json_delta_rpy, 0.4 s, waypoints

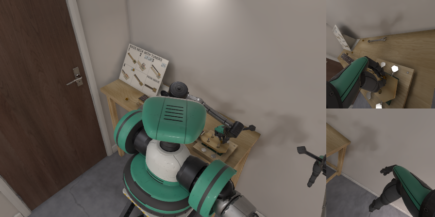R 424 -459 1086, 0 -1 -100, 100 1 0, 96, tips 15 -11 123, 24 105 124, 6 105 125, -10 40 66, -21 39 59. L 470 -34 933, -1 1 -100, -60 -80 0, 9, tips 16 -34 124, 24 -56 125, 6 -60 125, -10 -43 56, -22 -42 51. Base. Camera -373 -349 1890, 56 51 -65, 67 -74 0

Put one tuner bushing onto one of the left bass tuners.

{"right": {"position": {"x": -0.2, "y": 0.6, "z": 0.3}, "rotation": {"roll": 0.8, "pitch": 0.1, "yaw": -0.2}, "thumb": {"thumb_x": 0.4, "thumb_y": -0.9, "thumb_z": -0.1}, "index": {"index_x": -0.1, "index_y": 1.2, "index_z": -0.1}, "middle": {"middle_x": -0.1, "middle_y": 0.8, "middle_z": -0.4}, "ring": {"ring_x": 0.1, "ring_y": -0.1, "ring_z": -0.5}, "little": {"little_x": 0.3, "little_y": 0.0, "little_z": 0.0}}, "left": {"position": {"x": 0.2, "y": 0.8, "z": -11.8}, "rotation": {"roll": 0.0, "pitch": 0.1, "yaw": -17.2}, "grip": 0.00, "thumb": {"thumb_x": -1.2, "thumb_y": -14.2, "thumb_z": -4.6}, "index": {"index_x": -0.8, "index_y": 3.1, "index_z": -1.0}, "middle": {"middle_x": -0.5, "middle_y": 10.2, "middle_z": -4.7}, "ring": {"ring_x": -0.1, "ring_y": -0.3, "ring_z": -0.1}, "little": {"little_x": 0.6, "little_y": 0.8, "little_z": 0.4}}, "base": {"forward": 0.4, "left": 0.3, "turn_left": 0.0}}
